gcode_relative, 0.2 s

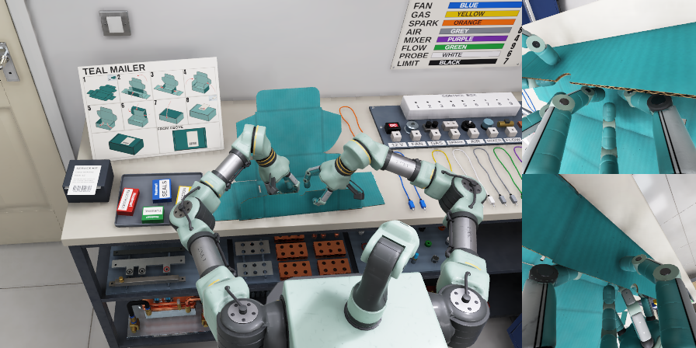R 559 -41 873, 21 36 -91, -33 90 28, 42, tips 0 -31 146, 23 10 146, -27 16 147. L 591 32 850, -3 -49 -87, -42 80 -43, 18, tips 0 22 150, 12 -7 147, -13 -7 147. Base. Camera -388 264 1977, 68 -10 -73, -10 -99 4

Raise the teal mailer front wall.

T1 G91 G1 X-10.1 Y0.0 Z5.6 A-0.5 B-2.2 C1.0 S42.3
T1 M100 (index) 1.8 1.9 1.2
T2 G91 G1 X0.0 Y0.0 Z0.0 A0.0 B0.0 C0.0 S27.2
T2 M100 (thumb) 0.0 5.2 -1.2
T2 M100 (index) 7.0 -4.3 -0.1
T2 M100 (middle) -7.0 -3.9 -0.2
